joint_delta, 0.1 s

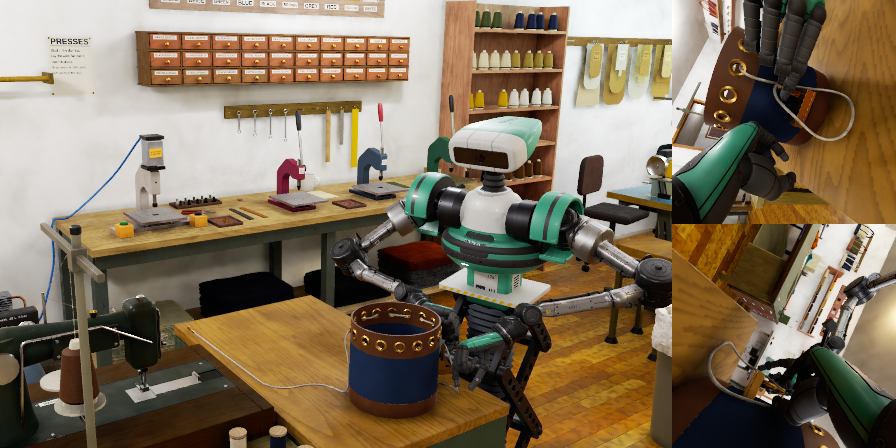R joints 47 40 -75 118 30 -13 -58, 430 99 965, 84 48 -27, -49 87 2, 8, tips 15 31 124, 15 64 126, 6 43 71, -10 40 61, -22 40 57. L joints 48 73 -64 120 55 -29 -13, 489 198 922, 46 7 -88, -46 87 -18, 8, tips 15 -31 124, 15 -63 126, 7 -43 74, -10 -40 66, -22 -39 59. Torso joints 296. Base. Camera 1875 933 1708, -75 -61 -25, -64 77 2

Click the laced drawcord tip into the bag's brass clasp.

R500500500500500500500501t500500500i500500500m500500502r500501503l501500501 L500500500500500500500501t500500500i500500500m500500500r500500500l501500499 B500500500
